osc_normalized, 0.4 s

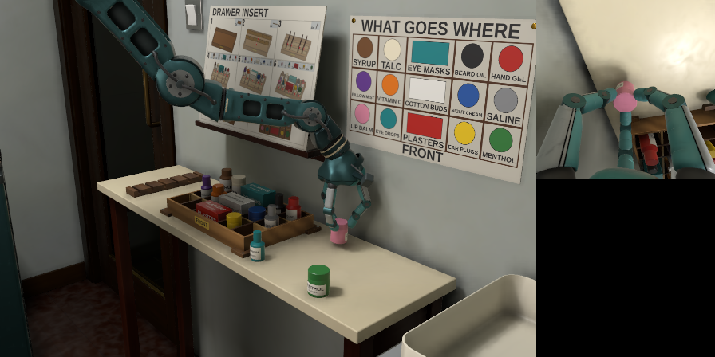R 572 -186 876, 0 1 -100, -87 48 1, 30, tips 0 -23 152, 19 11 152, -21 12 152. Base. Camera -54 -1131 1335, 41 86 -31, 90 -44 -1

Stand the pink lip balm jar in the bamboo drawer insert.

[-0.408, 0.085, 0.149, 0.189, 0.067, -0.200, 0.80, 0.000, -0.008, 0.000, 0.008, 0.005, 0.003, 0.000, 0.000, 0.000, 0.000, 0.000, 0.000]
